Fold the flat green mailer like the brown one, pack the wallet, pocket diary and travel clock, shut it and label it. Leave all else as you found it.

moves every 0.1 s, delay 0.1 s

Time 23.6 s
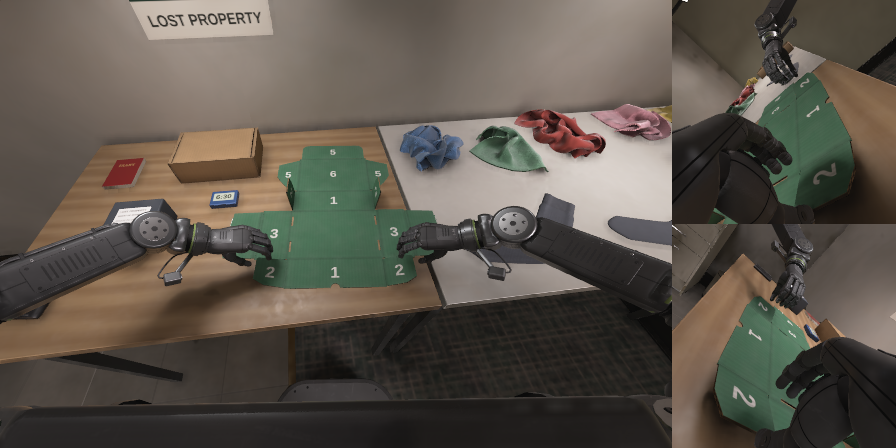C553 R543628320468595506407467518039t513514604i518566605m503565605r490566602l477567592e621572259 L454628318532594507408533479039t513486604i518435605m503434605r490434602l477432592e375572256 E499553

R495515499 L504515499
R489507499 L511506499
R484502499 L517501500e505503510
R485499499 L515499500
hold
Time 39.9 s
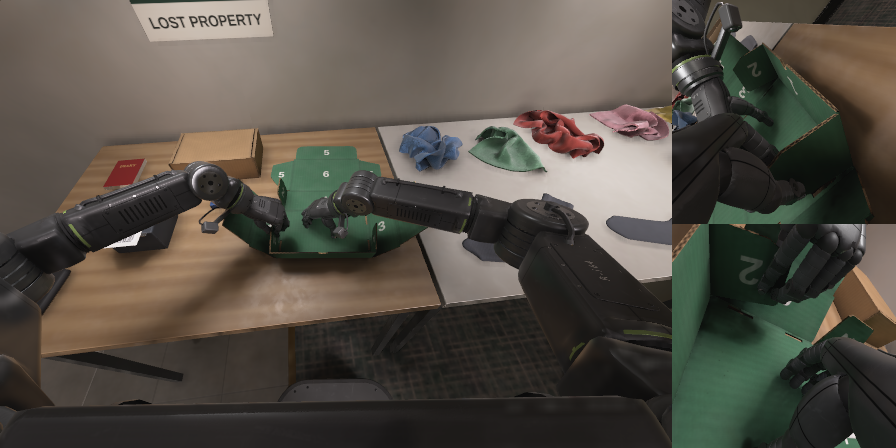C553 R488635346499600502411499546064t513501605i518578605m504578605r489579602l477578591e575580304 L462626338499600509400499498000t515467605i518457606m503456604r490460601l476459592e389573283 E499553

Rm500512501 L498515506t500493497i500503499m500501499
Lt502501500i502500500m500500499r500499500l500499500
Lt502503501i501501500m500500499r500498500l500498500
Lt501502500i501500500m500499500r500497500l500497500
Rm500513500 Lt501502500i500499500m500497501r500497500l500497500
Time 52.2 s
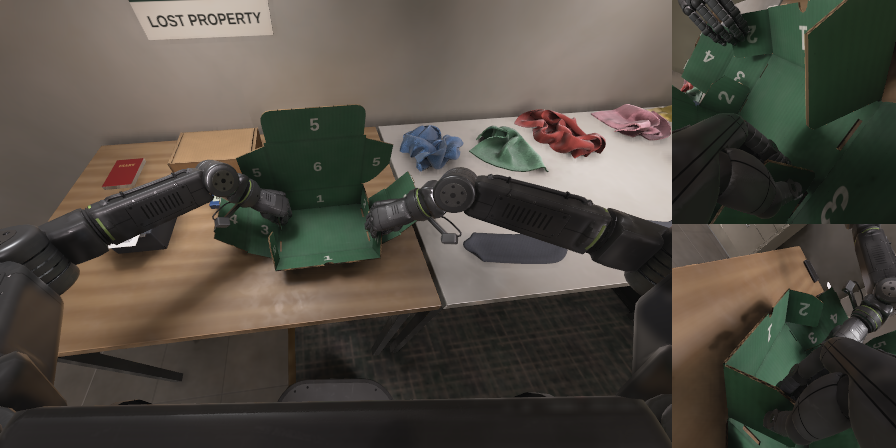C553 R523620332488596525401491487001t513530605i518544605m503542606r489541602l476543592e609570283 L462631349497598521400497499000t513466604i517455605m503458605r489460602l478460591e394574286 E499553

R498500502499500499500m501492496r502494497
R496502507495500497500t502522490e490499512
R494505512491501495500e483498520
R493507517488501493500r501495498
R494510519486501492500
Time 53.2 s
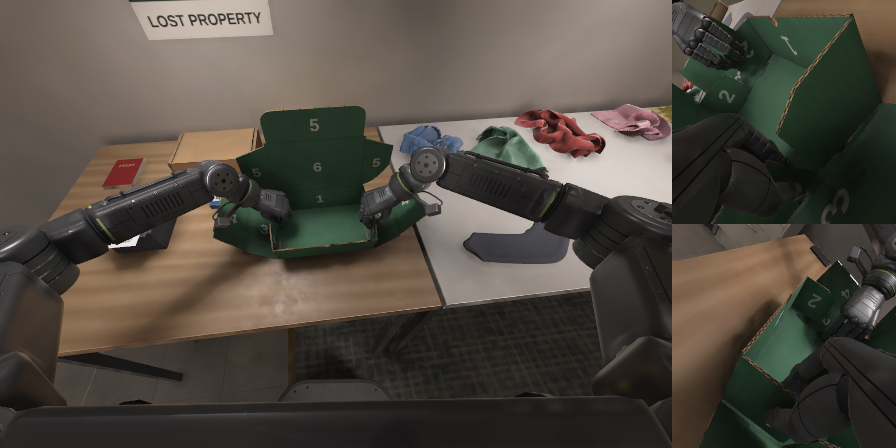C553 R521624341500600502401501489000t513532604i517542604m505541605r488540603l477540592e596570295 L462631349497598521400497498000t513466604i517455605m503458605r489460601l478460591e394574286 E499553

R498511504494500497500
R499509502i500493497r503494497l497500500
Rl495500500
Rr503493496l493501501
hold
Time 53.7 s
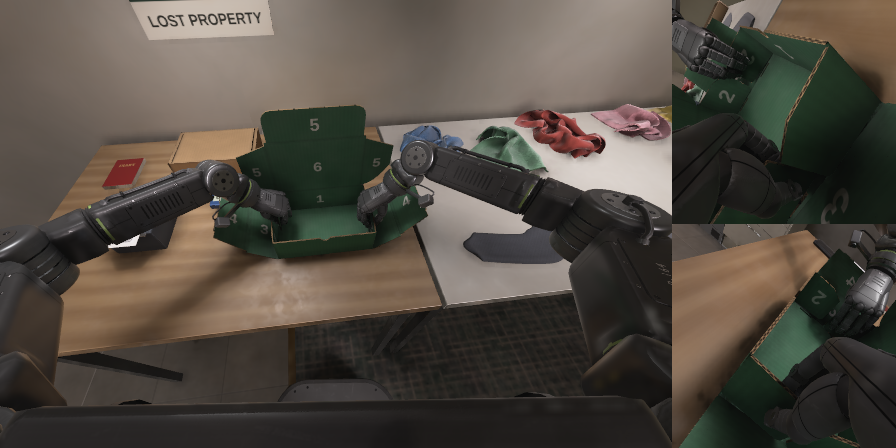C553 R520626343504600494401504488000t513531604i517542604m505541605r489540603l481539591e591571298 L462631349497598521400497498000t513466604i517455605m503458605r489460602l478460591e394574286 E499553

Rl491501501
hold
L499502499502498500500t503473486i499517492m501509495
Ri500494498r501494496l496497499 L498501498507495501500t503475488i500516493m501508496r501503499
L496499497513492501500t502477488i499514493
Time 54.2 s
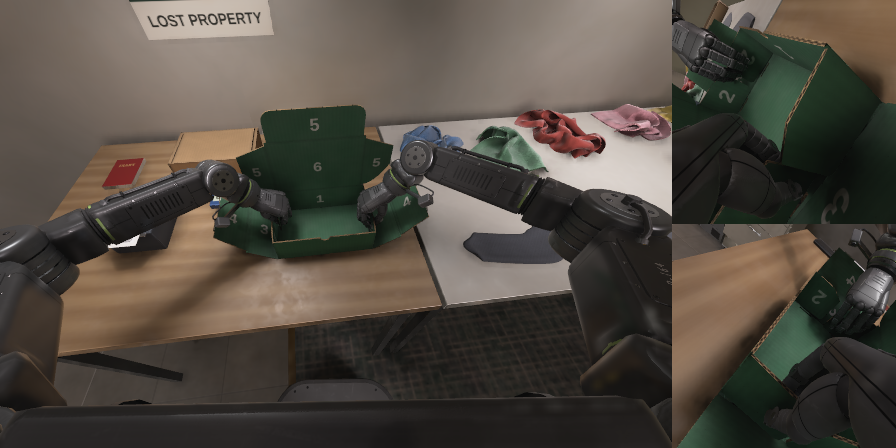C553 R520627344504600494401504488000t513532604i517542604m505541605r490540603l476543593e591571298 L462631349497598521400497498000t513466604i517456605m504458605r489460602l478460591e394574285 E499553

Rl500496499 L496499496517491501500t502477489i499513494m499508495
L497499495520492501500t502478489r502505498
Rr502493496l502498499 L498499495522495501500t502478490i499510496r502507497
L500500495523497502500i498509496m500508496l502502499
L501501496522498504500i498508496l503503499
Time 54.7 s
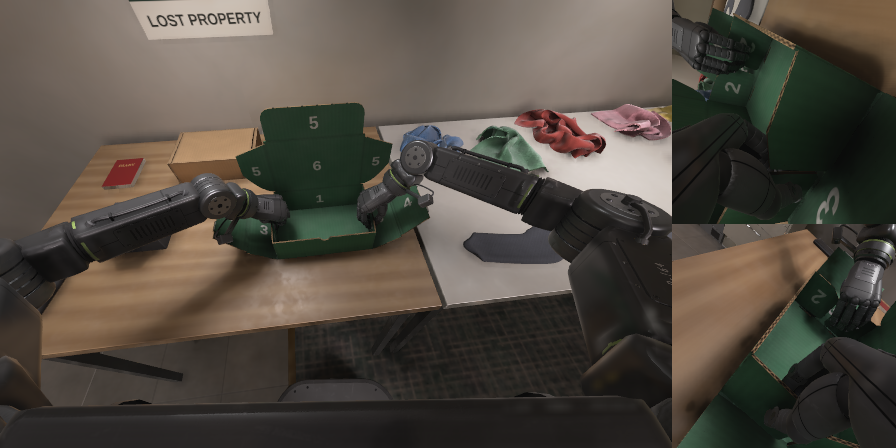C553 R520627343504600494401504488000t513532604i518542605m505541605r489540602l476540592e591571298 L460631348491591541401496488000t512467604i519457605m504457605r490457604l476458592e388574279 E499553

L501501496522497506500t503478490
Rr503492496 L502501497521496507500m500508496
L501501497520494508500t503479491i499508497
L502501498519493508500
L501500498516493507500
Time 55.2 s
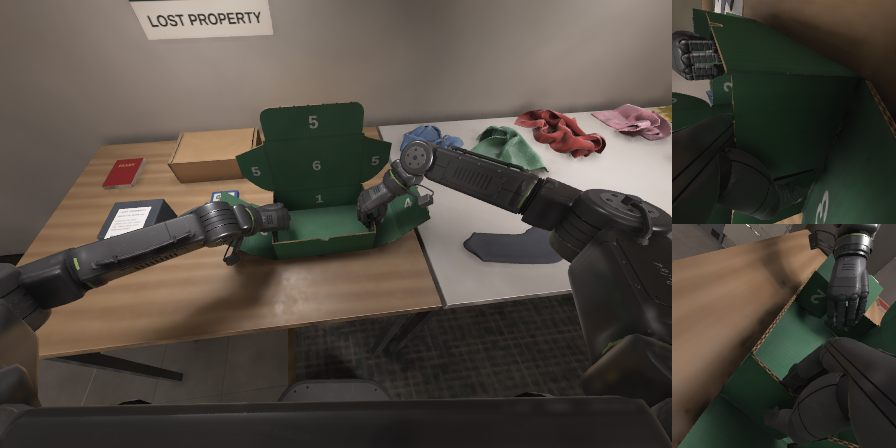C553 R520627343504600494401504488000t513532604i518542605m505541605r488539602l477539591e591571298 L461631348483574565402492482000t512467604i518457604m503457606r489457604l478459592e387580273 E499553

Rr504491495 L501500499511495505500
L500500499
Rr501493496
Rr498497497
hold
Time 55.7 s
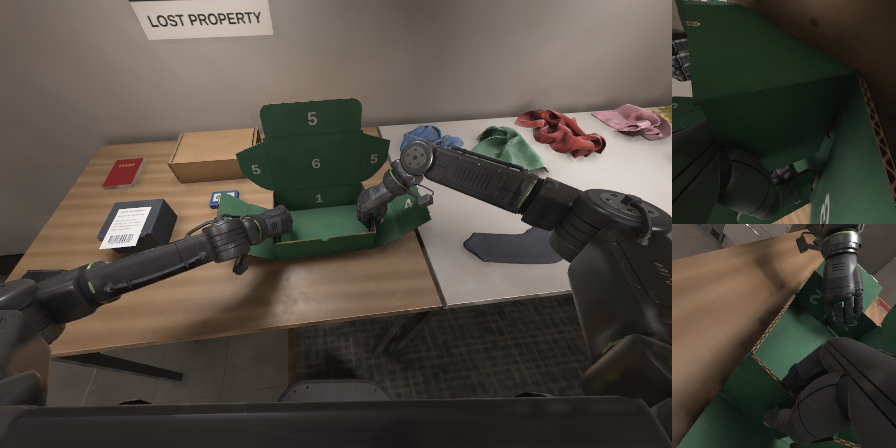C553 R520627343504600494401504488000t513532604i518542605m505541605r492540602l477539591e591571298 L461630348474564572404489475000t512468604i518458605m503457606r489458604l478460592e389586271 E499553

Rr501494496 L500501499502500500500
Rt501514495i499496499m499495498r500496498 Li499506497m501507496r501508495l500501499
R499503498t500502500i500499500m500499500r500499500
R498499498t500499500i500501500m500501500r500501500l500501500
R499488498t500499500i500501500m500502500r500502500l500502500
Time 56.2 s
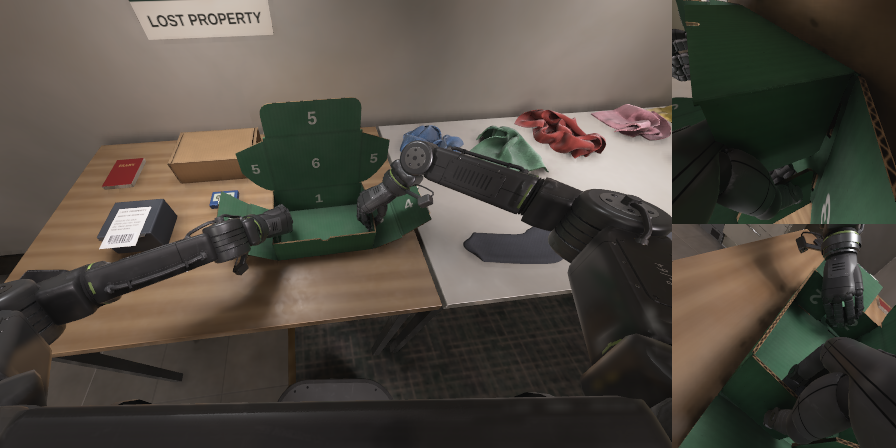C553 R520627343504600494401504489000t513531605i518543605m505542606r490541602l477539591e591571298 L461630348474564572404489475000t512468604i517458604m504457606r488458603l478460591e389586271 E499553

R501471499t500499499i500502499m501502499r500503500l500503500
R503449499t500498500i500503500m501503500r500503500l500503500e507476502 Lr503508496l499500500
R503442499t500494500i500509500m501510500r500510500l499509501
R503456499t500491500i500514500m499515500r500515500l499514501
Rt500493500i500511500m498511500 L500502499t503479491i500508497r501506497l501500500
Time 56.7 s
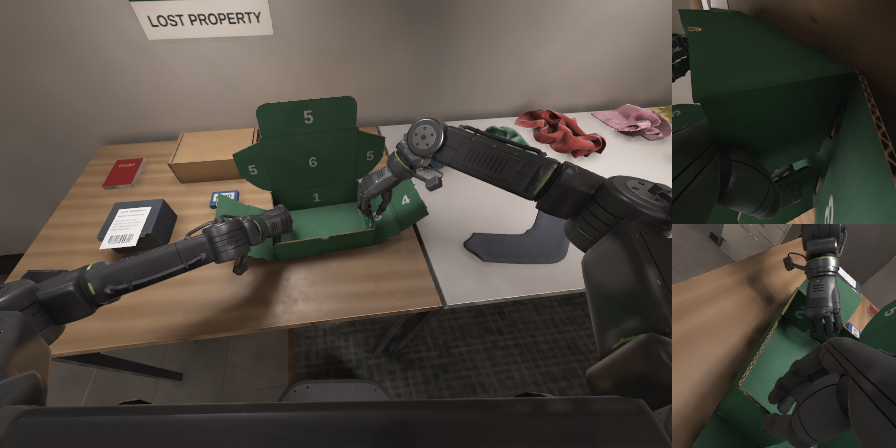C554 R521613343504600494401504489011t513526605i518550605m506550605r490548602l477547592e593565298 L461630348474564573404489475000t513467604i517457605m504457606r490459602l477460591e389586271 E499553

Ri499506500l500510500
Rt500499500l500506500
hold
hold
L500504500497500500500
L500505500494500499500r502507496l499500500
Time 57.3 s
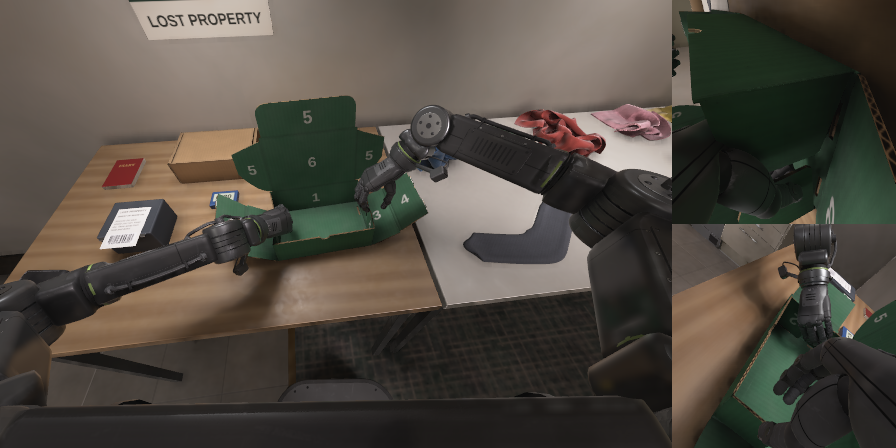C553 R521609343505600494401504489025t513520604i517558605m504558605r490558602l477560592e594563299 L461630348474563573404489475000t513467604i517456605m504457606r489459602l478460591e389586271 E499553

hold
L499504500497500500500
Lm500507496r501505497
L499503501499500500500
L499502501
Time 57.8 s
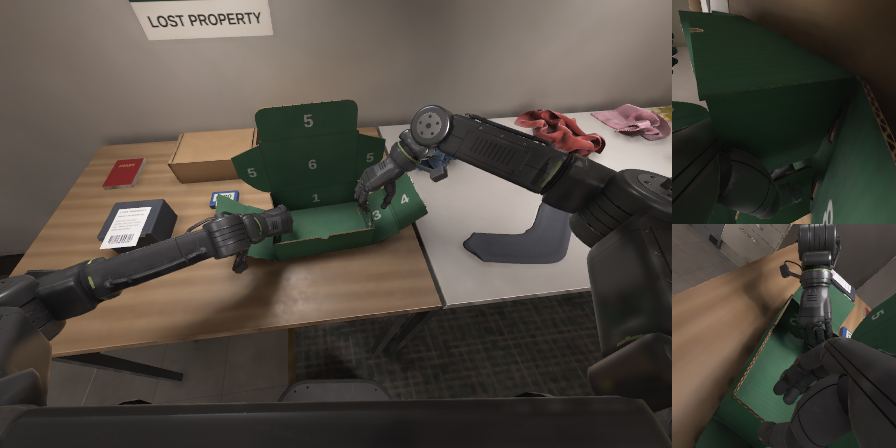C553 R521609343505600494401504489025t513520604i517558605m504558605r490558602l477560592e594563299 L461631348474568569404488476000t513467604i517456605m503458605r490460602l477460591e389585272 E499553

hold
Lm501506497r501504498
R504498500500501501500t500498500i500502501m500503500r500503500l500503500
R523490504500505505500
R546482510500509509500t500498500i500502500
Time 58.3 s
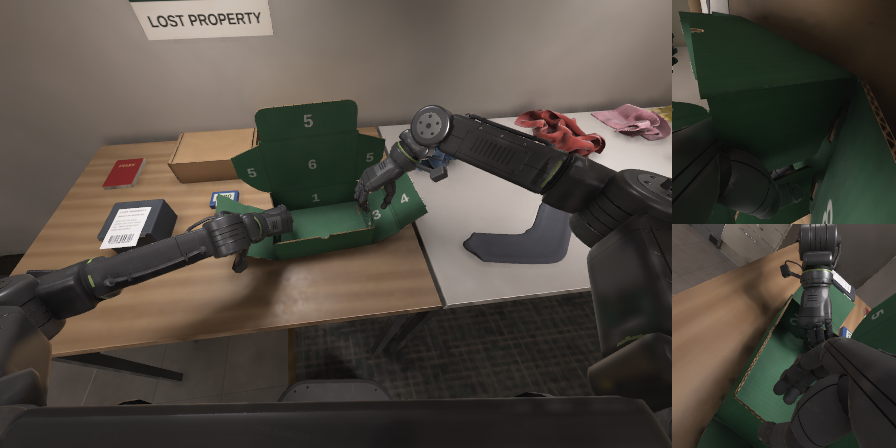C553 R521609343504600494401504489026t513520604i517559605m504559605r490559602l477560592e594563299 L461631348474568569404488476000t513467604i517456605m503458605r490460601l477460591e389585273 E499553

R565481515501512512500t500496500i500503500m500503500r500503500l500504500
R575485519502513513500t500498500i500502500m500502500r500501500l500502500e536499467
R578497522504513514500t500493500i500507500m500506500r500506500l500507500e530503470 Lm501507496r500503498
R576509525505512515500t500494500m500506500r500506500e521508475 L499502500
R567528524505511517500
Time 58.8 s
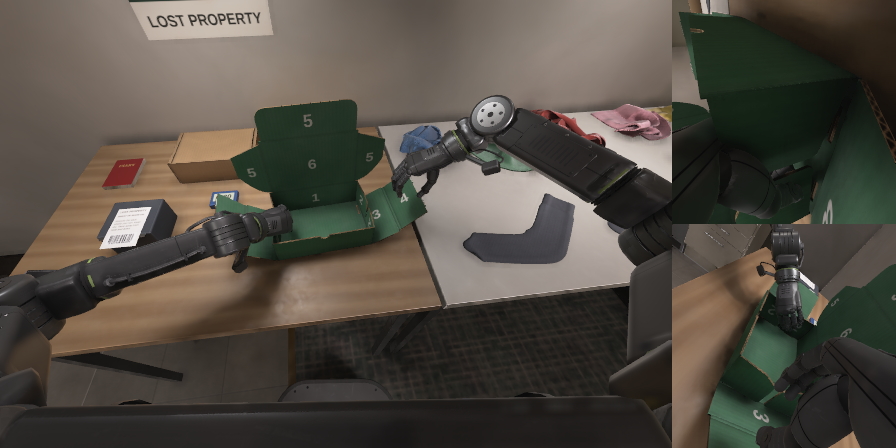C553 R544603349488599496401488503035t513516604i518563606m504564605r490564602l477566592e606563288 L461631348474568569404488476000t513467604i517456605m503458605r490460601l477460591e388585273 E499553

R554544522506510518500
R530556513505507517500
R508559505504505516500
R496545500503502511500
R494526498
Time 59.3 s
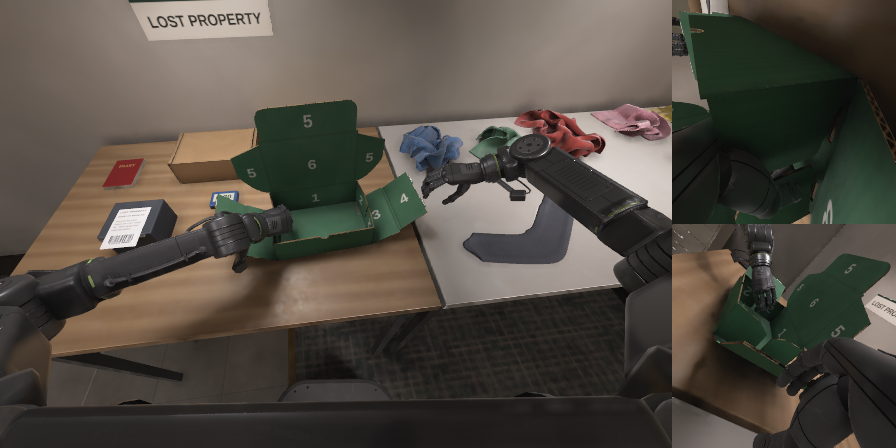C553 R562619357464593505408464513044t513511604i518568605m504568605r490568602l477570592e607573283 L461631348474568569404488476000t513467604i517456605m503458605r489460601l477460591e388585272 E499553

hold
R498503499
hold
hold
R490488498500499500500
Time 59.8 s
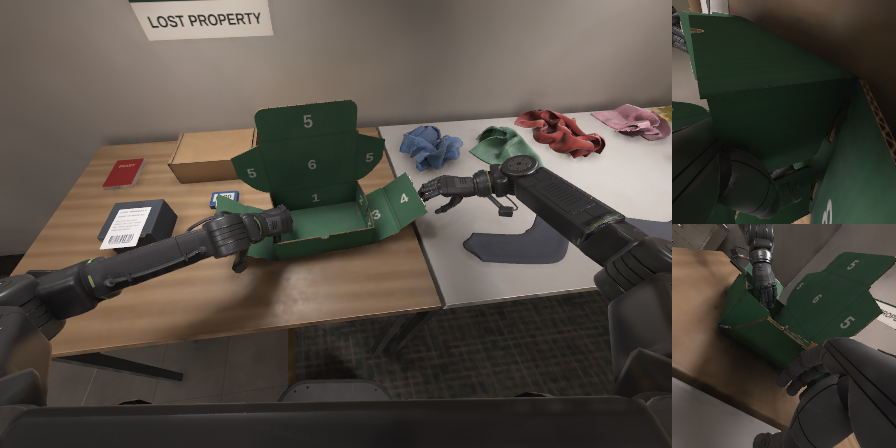C553 R561626357460591506410459514044t513511604i518568605m504568605r490568602l477570592e605578283 L461631348474568569404488476000t513467604i517456605m503458605r489460601l477460591e388585273 E499553

R481476497500498501500t500498500i500502500m500502500r500502500l500502500e504490501
R473467496500497502500t500497500i500503500r500503500l500503500 Lr501502499
R468464495500496503500
R464465493500496503500i500501500
R461468493500496503500
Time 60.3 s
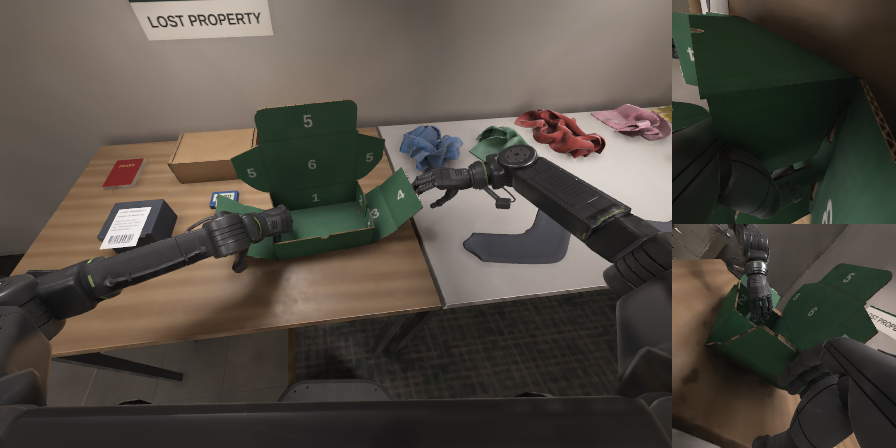C553 R554618356458591505410458511049t512509604i518570605m504570605r490571602l477573592e607575283 L461631348474568569404488476000t513467604i517456605m503458605r490459601l477460591e388585273 E499553

R458472492500496503500
R456476491500495504500e494496509
R454482491501495504500
R453489491500494505500t500497500i500502500m500503500r500502500l500502500 Lm501508495r500501500
R453495491501493506500t500496500i500504500m499506500r500504500l500503499
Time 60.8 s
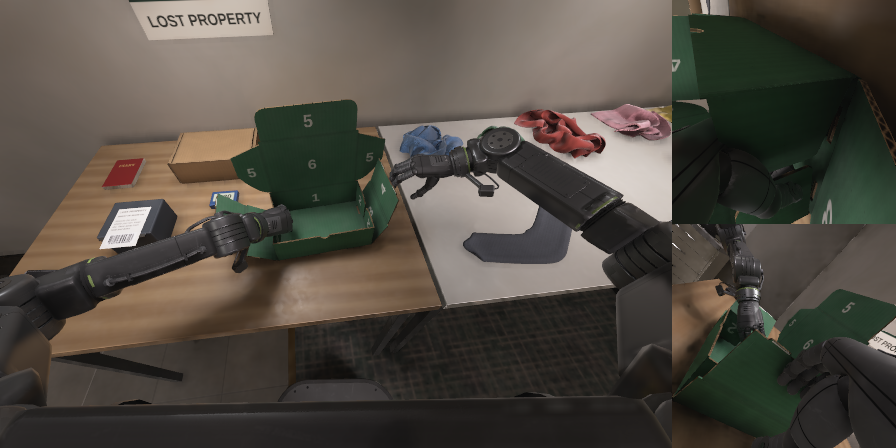C553 R539607354455589503411455506049t512508604i518571605m504570605r490571602l477573592e605573285 L461631348474568569404488476000t513467604i517456605m503458605r490459601l477460591e388585273 E499553

R454502492500491508500t500498500i500502500m499505500r500502500l500501500
R460509494500490510500t500496500i500505500m500505500r500504500l500503499 Lm499509494r500502499
R468515496500489511500i500506500m500502500
R475519497499490510500l500503499
R479520498499491507500i500505499 Lt503479490m502505497
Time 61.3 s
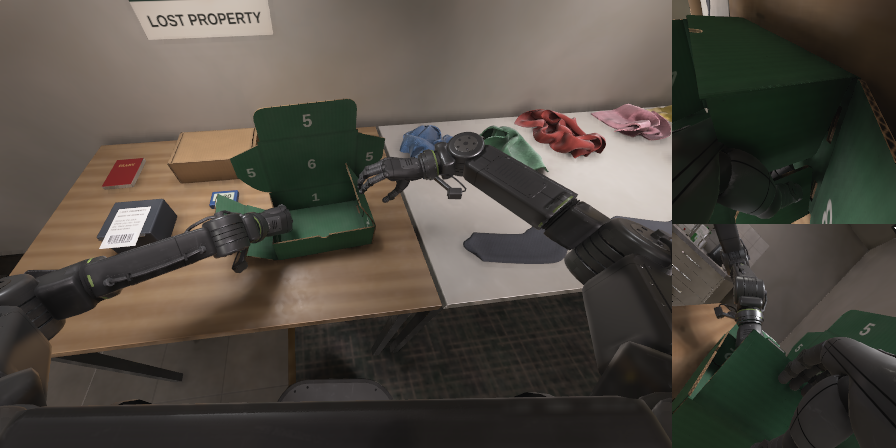C553 R520608351445583497417445495059t512503605i517574606m503576605r490576602l477577591e597578291 L461631348474568569404488476000t513467604i517456605m502458604r489459601l477460591e389585273 E499553

R482518498500494502500i501504499e480508510
R486516498501496496500i501504499
R489513497503498485500i500499500 Lt502480491m501508496
R491511497504499475500
R492511498504500471500
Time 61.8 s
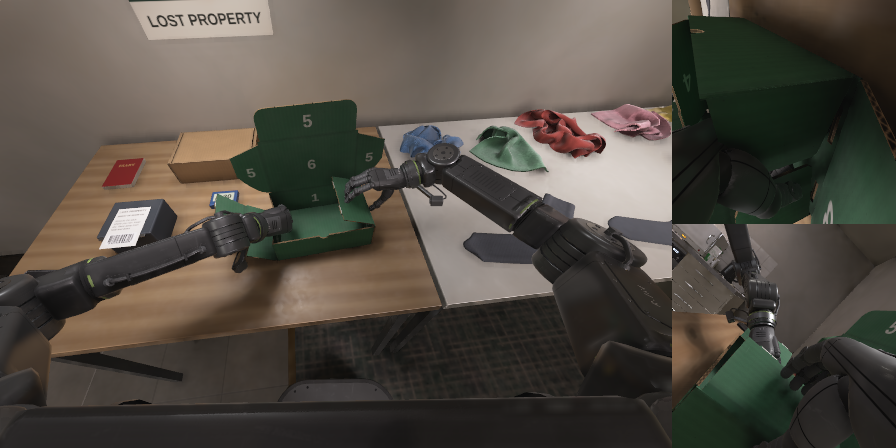C553 R513615350445583492418444488062t512502605i518579605m503576605r490577602l477578591e590581294 L461631348474568569404488476000t513466604i517455605m503457605r489459601l477460591e389585272 E499553

R493514498504500472500t500502500i500496500m501498500r500498500l500498501
R495517499504500477500t501509500i500494501
R497519499504500481500t501519499i500490500m500494499e492486510
R499520499503500486500t501524498i500488500m500493500r500494500l500495501
R500520499502500490500t501521498i500491500
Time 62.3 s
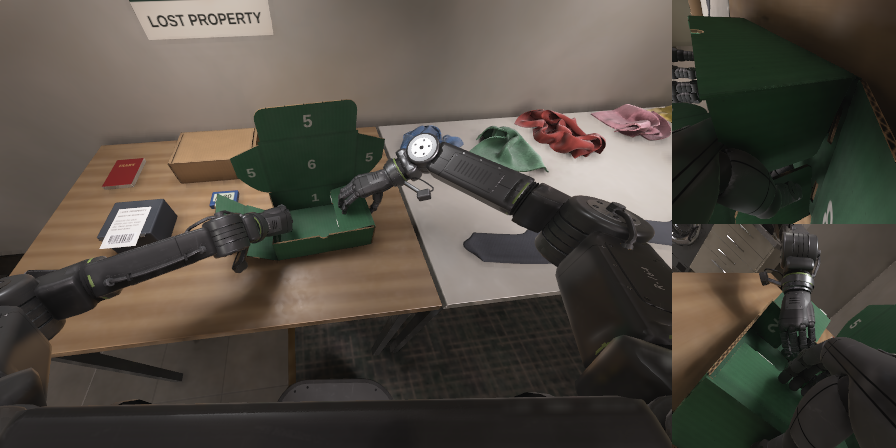C553 R512621350476597497404476486055t513506604i518572605m504574605r490575602l477576591e588574299 L461631348474568569404488476000t513466604i517455605m503457605r489459601l477460591e389585273 E499553

R500519499501500491500t501513499m500498500
R499516499501500490500t501515498i500490499m500493500r500495500l500495500
R499513499501500489500t501509499i500495499m500495500r500493500l500493500
R500509500502500489500t501505499i500499500m500498500
R501506500501500491500t501502500i500503500
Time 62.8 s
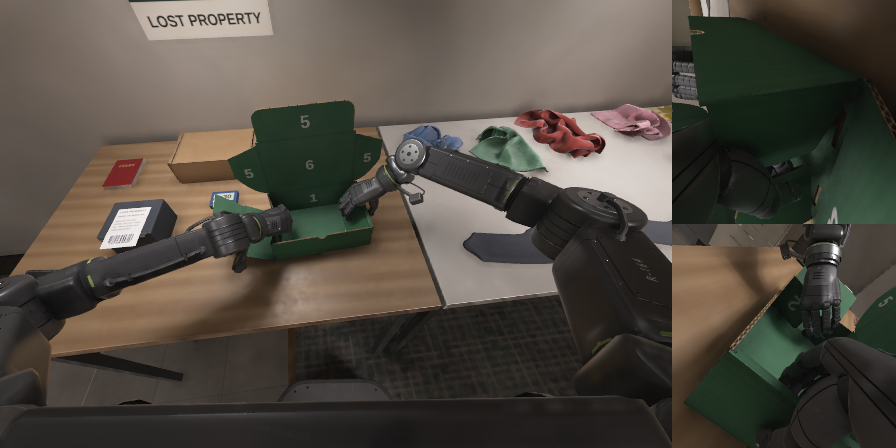C553 R513627350491600499401491485035t512516604i518562605m503565605r490566602l477567592e586572301 L460631348474568569404488476000t513466604i517455605m503458605r489459601l477460591e388585272 E499553

R501503500501500494500t501500500m500502500
Rt500502500i500499500m500498500l500499500 Li500511496m501507496r501501500
Rt500501500i500498500m500497500r500501500l500496500
Rm500498500
Rt500499500i500499500 Li499510496
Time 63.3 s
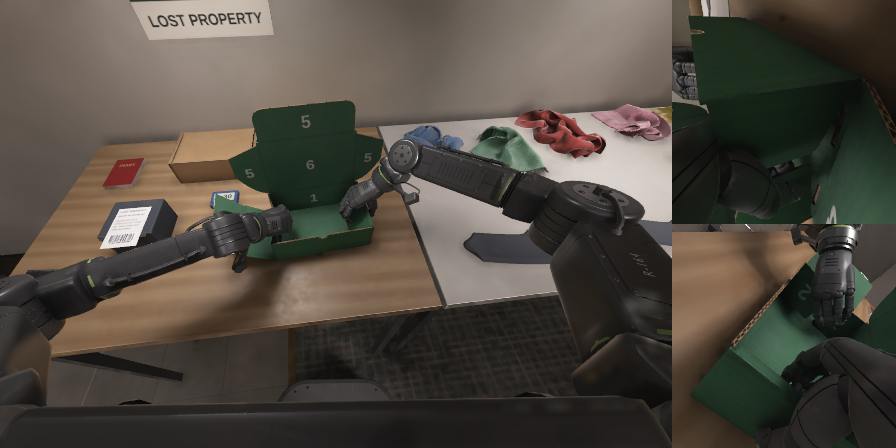C553 R514629350500600500401500485036t513516604i518564605m503565605r490564602l477563592e585570302 L461631348475568569404488476000t513466604i518455606m502458605r490459602l477460591e389585272 E499553

hold
hold
R503501501500500497500m500499500
R504502504501499495500r500499500l499505500
R505503506501499493500m500498500
R505503507501499493500t500502500i500501500m500500501r500498500l500502499
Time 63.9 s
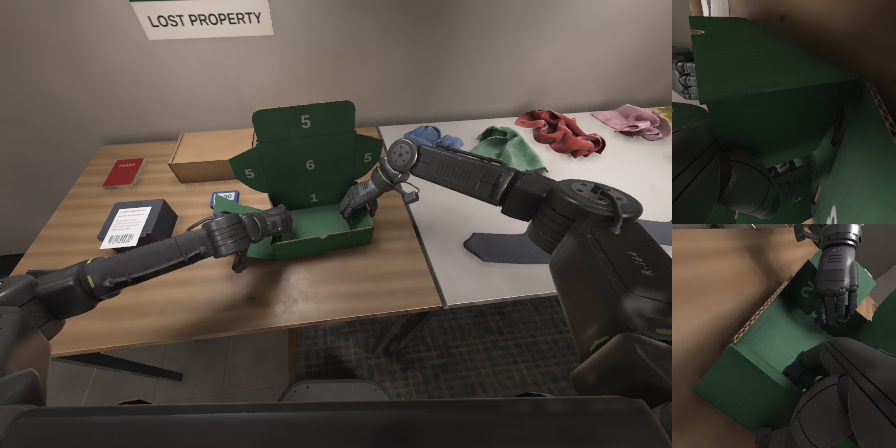C553 R514629351503600500401503485037t513515604i518564605m503565605r490564602l477564592e584570303 L461631348475568569404488476000t513467604i519455606m502458605r490459602l477460591e389585272 E499553

R504503506501499494500t500508499i500496500m500498500r500495500l500497499
R503502505501499495500r500499500
Rt500506499m500497499l500497500
Rt500496501i500499500r499500500l500502500
Rm500497500r500499500
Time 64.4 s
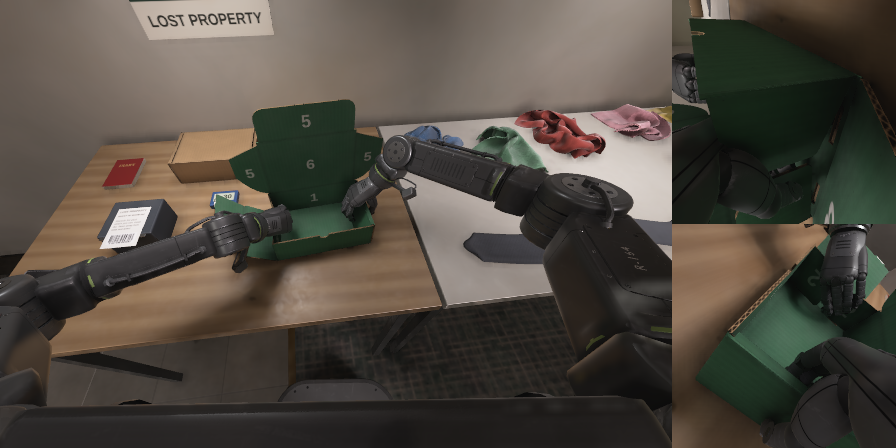C553 R516630353509600501402510483028t513522603i518563605m503564605r490563602l477562591e581569304 L461631348474568569404488476000t513467604i519455606m502458605r490459602l477460591e389585272 E499553

Rl500502500
Rt500504500i499500500m499500500r500501500l500494500
Rm500501500l500494500
Rl500494500
Rt500504500l500498500
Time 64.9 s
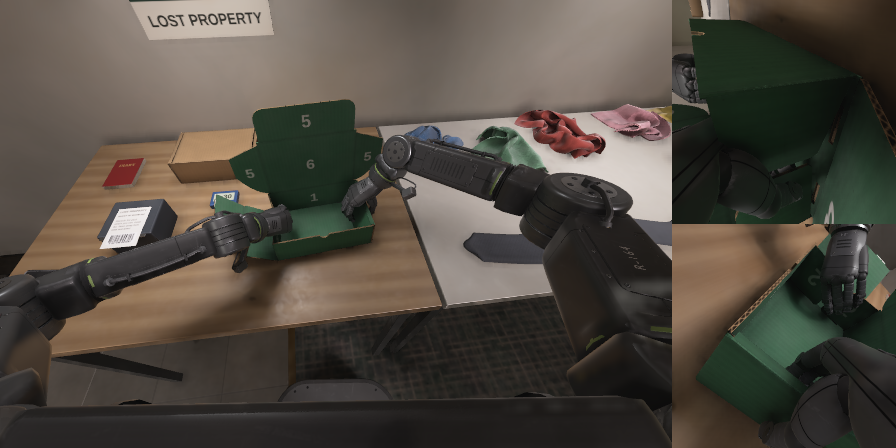C553 R516630353510599502402510483030t513522604i517564605m503565605r489564602l477559591e581569304 L461631348474568569404488476000t513467604i519455606m502458605r490459602l477460591e389585273 E499553

Rt500504500l500501500
Rl500501500
Rt500503500
Rt501510497i500493499m500496499r500499500
Rt502522491i500486497m500492498r500497500l500499500 Lt501480491i498511495r499500500
Rt504531484i500481495m500489497r500496499
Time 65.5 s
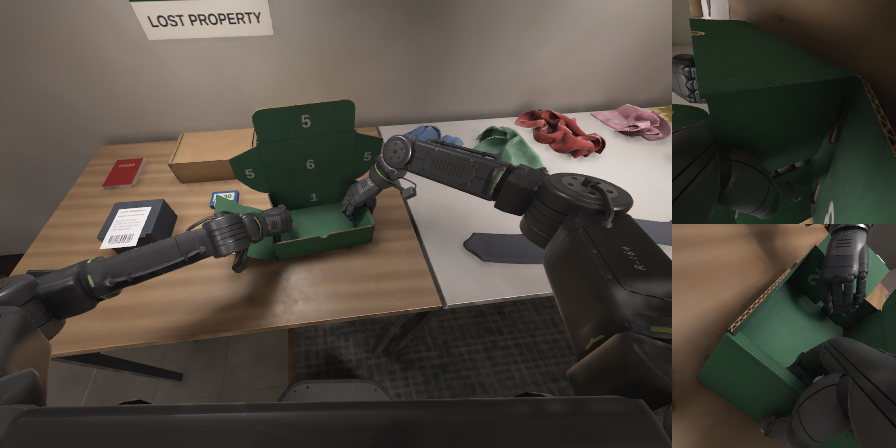C553 R516630353510599502402510483024t513526604i517563605m503564605r489564602l477560592e581568304 L461631348474568569404488476000t513467604i519455606m502458605r490459602l477460591e389585272 E499553

Rr500495499l500498500
Rt504530485i499482495m500490497
Rl500498500 Lr501503499
Rm500492498r500496500l500499500
Rt504528485i500484495m500492498l500498500
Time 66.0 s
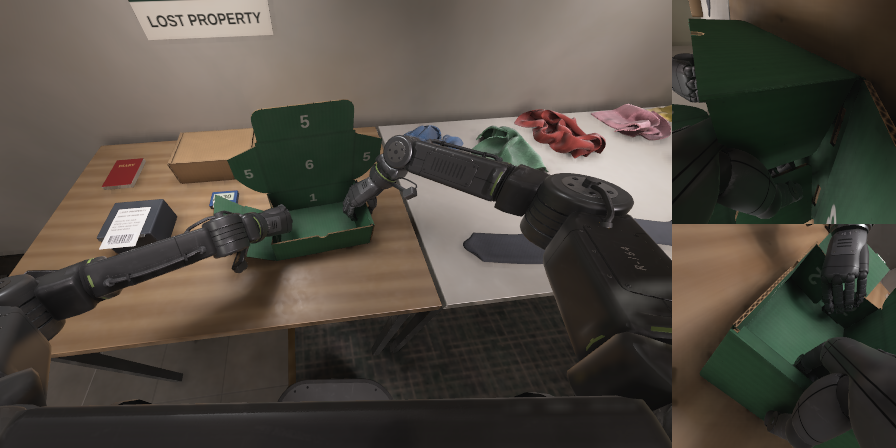C554 R516630353510599502402510483016t513530603i517558604m503560604r489560601l477558592e581569304 L460631348474568569404488476000t513467604i519455606m502458605r489459602l477460591e388585272 E499553

Ri500484495r501496500
Rt503525487m501493498r501496499
Rt503521489i500486496m501494499r500497500l500498500
hold
R499498499500500501500t503523488i500485495m500493498
R500497499500500502500t501512495i500493498m500497499r500499500 Lt500480491i498512494
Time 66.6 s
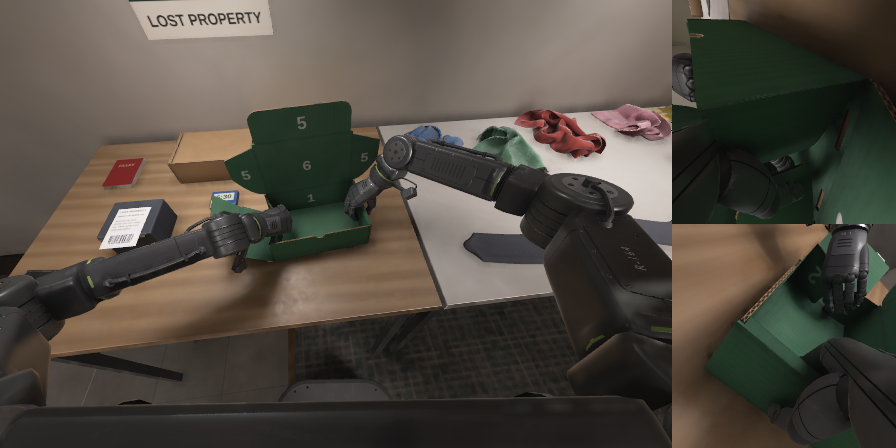C554 R516630353510599502402510483004t513536602i517553604m504554604r490556602l477555592e581569304 L460631348474568569404488476000t514467604i519455606m502459604r490461601l477460591e389585272 E499553

R500496499500500503500t500500499i500501500m500501500r500501500l500501500
R500496499500500504500
Rt500500499l500502500
R501498500500500503500t500500499i500501500m500502500r500502500l500502500
Ri500502500m500503500r500503500l500503500
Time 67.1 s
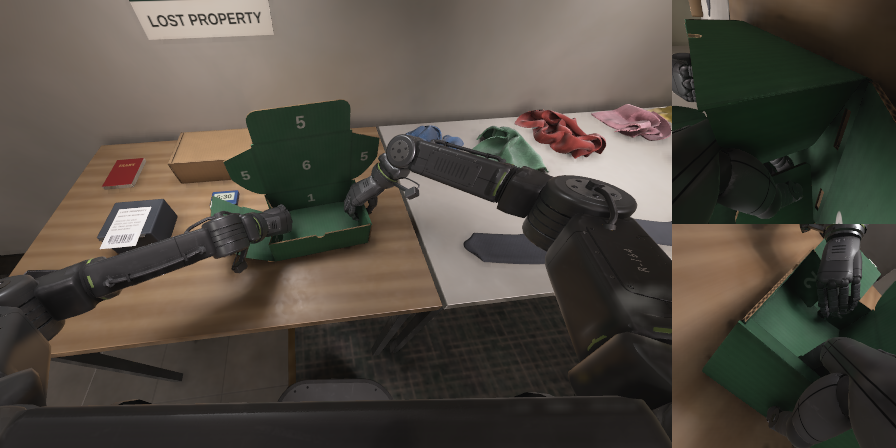C554 R516629353506600501402506483009t513533602i517555605m504556604r489557602l477557592e582569303 L460631348474568569404488476000t513467604i518455605m502459604r490461601l477460591e389585272 E499553

R501499499t500489501i500508500m500507500r500507500l500507500
Rt500484502r500505500
Rt500491503i500497501m500497501r500496500l500495500
Rt500496502i500497501m500497501r500496500l500495500
Rt500498501i500496501m500496501r500496500l500495500
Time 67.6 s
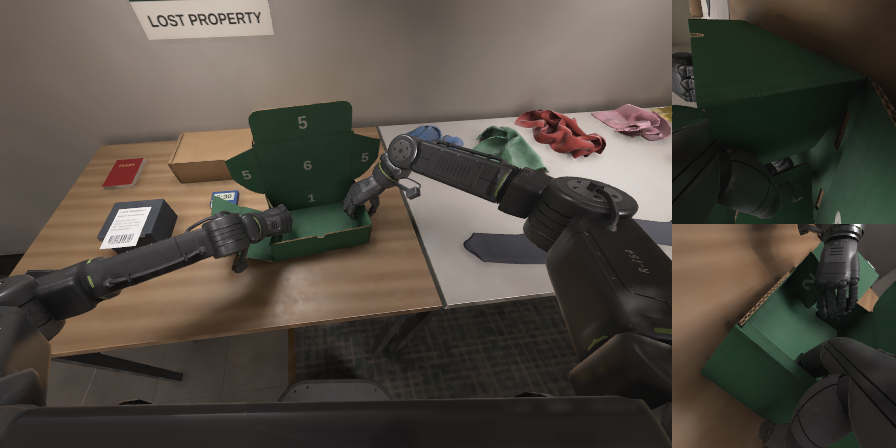C554 R516629353505600501402505483025t513521604i517559605m504560605r489560602l477559592e583569303 L461631348474568569404488476000t513467604i518455605m502459604r490461601l477460591e389585272 E499553

Ri500494500m500495500r500496500l500495500
Rt500499500i500494500
Ri500493500m499495500r500496500l500495500
Ri500499500m499495500r500496500l499500500
Rm500495500r500496500l500501500
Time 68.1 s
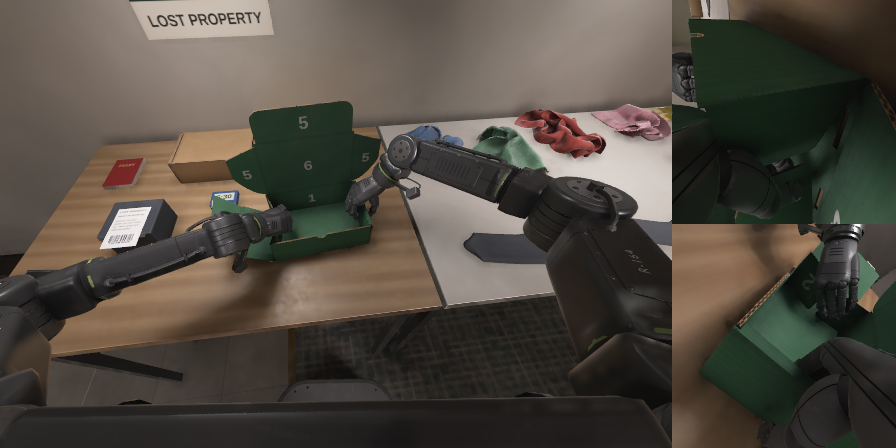C554 R516629353505600501402505483020t513519605i517552606m503553606r489554602l477553592e583569303 L461631348474568569404488476000t513467604i518455605m502458604r490461601l477460591e389585272 E499553

Rt500505499i500495498m500499499r500493500l500499500
Rt501516496i500489497m500497498r500498500
Rt502527490i499484494m500494496r501496499
Rt503530486i499482492m501492496r501494498l500498499
Rt503524488i499482492l500498499
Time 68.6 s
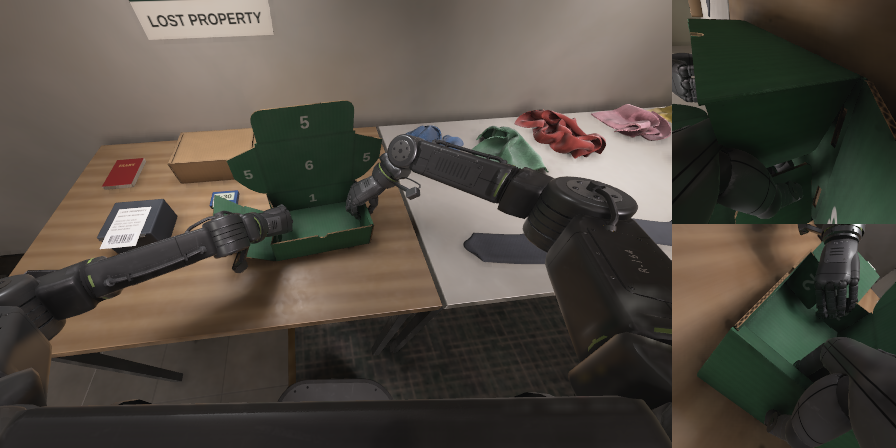C554 R516629353505600501402505483006t513530602i517548605m503550604r490550602l477552592e583569303 L461631348474568568404488476000t513467604i518455605m502458605r490460601l477460591e389585272 E499553

Rt504524488i500480491m501492497
hold
Rt504526487i499479491m500491497
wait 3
L500499499500500500500
Lt499480491i499513495r500501500
hold
hold
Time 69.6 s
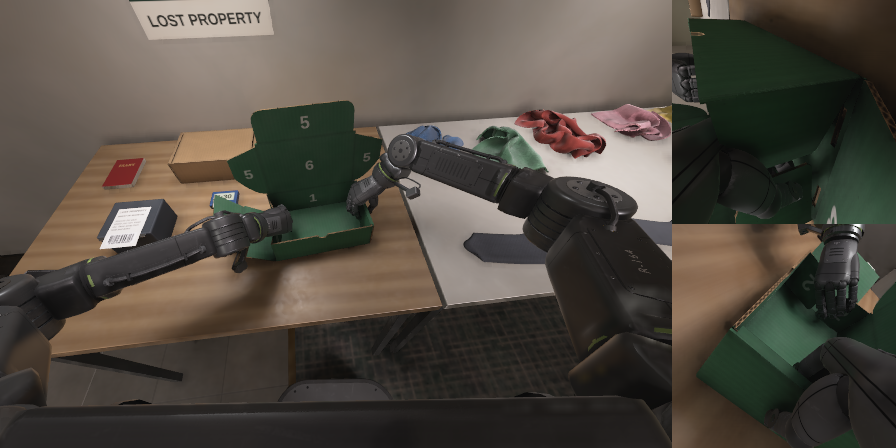C554 R516629353505600501402505483004t513531603i518547606m504548604r490549602l477550591e583569303 L461631348474569568404488476000t513467604i518455605m502458605r490460602l477460591e389584272 E499553

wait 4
Lt499480492i497512495r500502499
Lt499490497i498505498m501503499r500501499
Lt500500499i500499500m500499500r500499500
Lt500501500l500499500
Lt500501500i501498500m500498500r500498500l500498500
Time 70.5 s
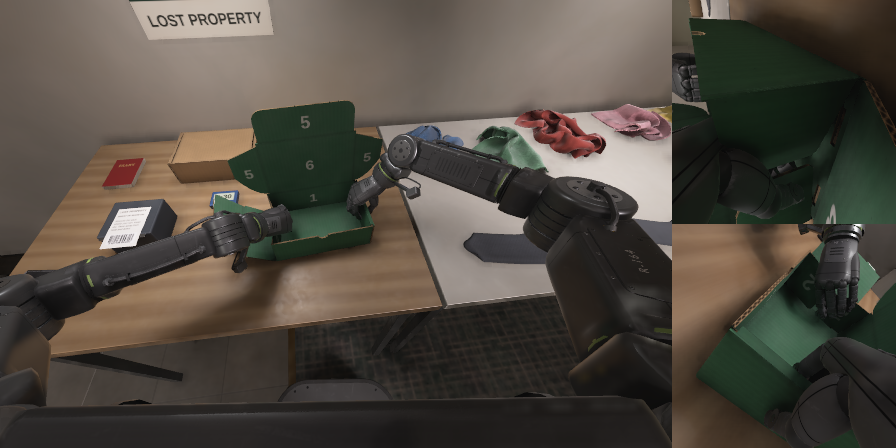C554 R516629353505600501402505483004t513530603i518546606m504548604r490549602l477550591e583569303 L461631348474569568404488476000t513468605i519455606m502458605r489460602l477460591e389584272 E499553

Lt500501500i501498500m500498500r500497500l500497500
Lt500502500i501497500m499496500r500496500l499496500
Lt500509500i499491500m500489500r500487501l499486500
Lt499517499i499487500m500486500r500484500l500483501
Lt499519499i499487500m501485501l500485501
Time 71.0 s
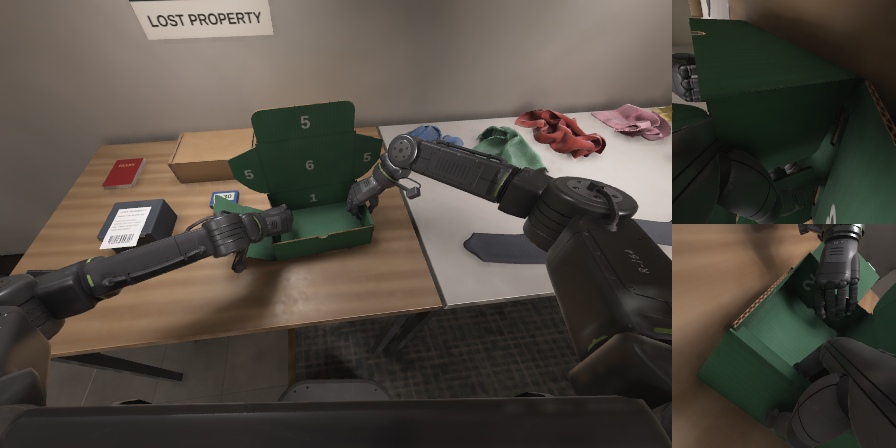C554 R516629353505600501402505483004t513530603i518546606m504548604r490549602l477550591e583569303 L461631348474569568404488476014t513475605i520448606m502449605r489450602l476449591e389584272 E499553

Lt499516498i498492499r500490500l500490500
Lt500510498m501495500r500494500l500494500
Lt500505499i499499500r500496500
Rt504527486i498479489m500493497 L500498499499500500500t500498501
L500496500498501499500t500493502
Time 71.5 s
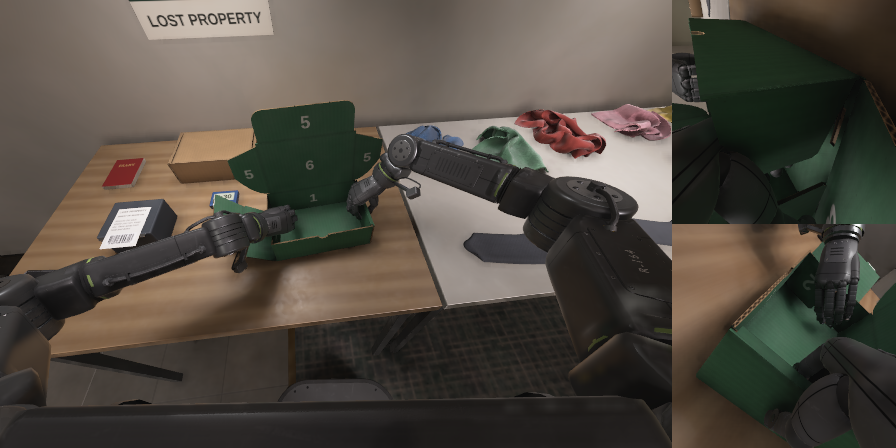C554 R516629353505600501402505483004t513530603i518546606m504548604r490549602l477550591e583569303 L461631348474569568404488476044t512494603i518437605m503437605r489437602l476435592e389584272 E499553

L500486501492503496500
L499471502483506491500t500499501i500499500m500499500r500499500l501499500
L498459503476507488500t500497500
L498453503473507486500t500496500i499501500m500501500
L499460502478506487500t501491499i499504499m500502500
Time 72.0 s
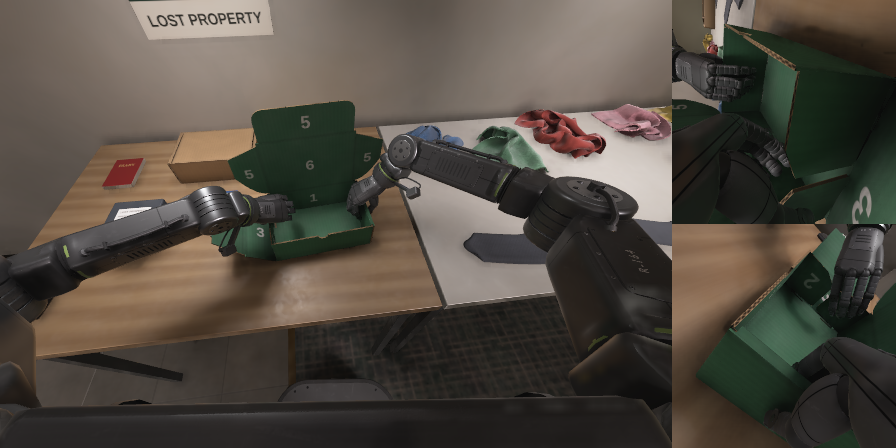C554 R516629353505600501402505483004t514530603i518546606m503548604r490548602l477550591e583569303 L460623348484582555402493483038t513487605i518437605m503436605r489436602l477434592e387577275 E499553

L500473501486504491500t500499500i500499500m500499500
Lt500501500i500498500m500499500
hold
hold
hold
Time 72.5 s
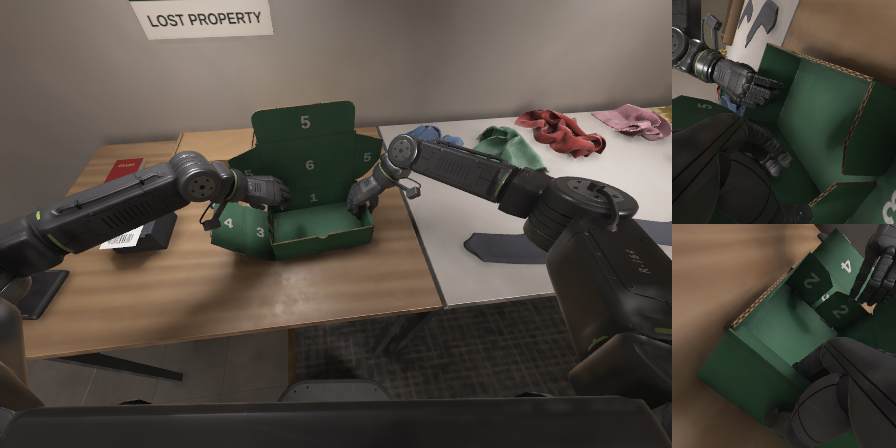C554 R516629353505600501402505483004t514530603i518546606m503548604r490548602l477550591e583569303 L460615348495591542401500488036t513485604i517437605m503437605r489436602l477434592e386569278 E499553

L498496497499500499500
L485480489494497492500
L467463480488495485500t500503500i500497500m500497500r500497500l500498500
L448456475486493480500
L435460473486492478500
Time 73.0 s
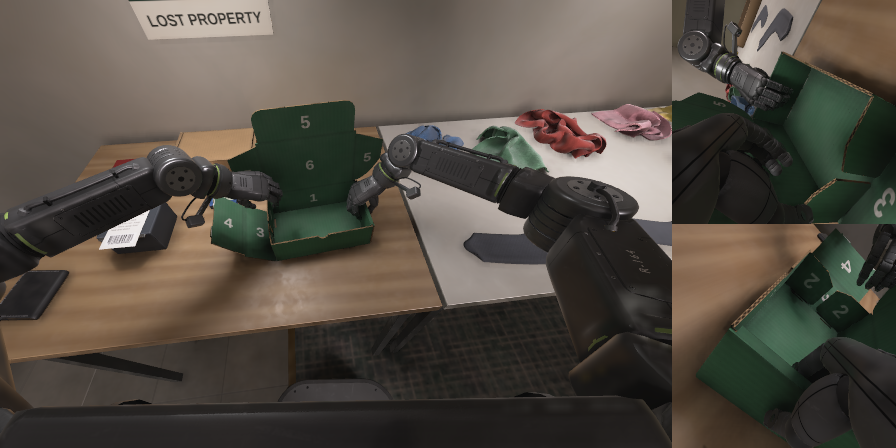C554 R516629353505600501402505483004t514530603i518546606m503548604r490548602l477550591e583569303 L455609344502594535402508484038t513486604i517435605m503435605r489435602l477433592e382567274 E499553

L425472475488490478500
L421487476490489479500t500502500i500498500m500498500r500498500l500497500
L425510476491486480500t500502500
Rr500497499 L435530475492484482500
L461548476493483485500
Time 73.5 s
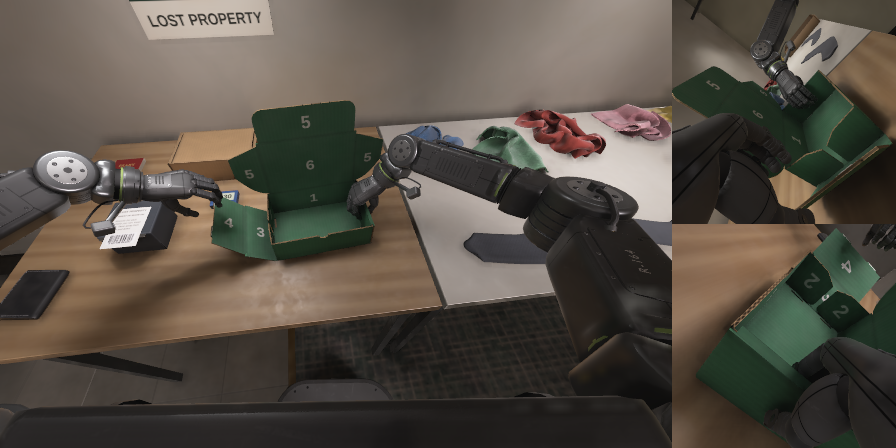C554 R516629353505600501402505483004t514530603i518546606m503548604r490548602l477550591e583569303 L429602336524594523410531470044t513489604i517433605m503432605r489432602l477430592e372559252 E499553

L487555478495484489500
L501543483496488494500
L504525489
L503510495
hold
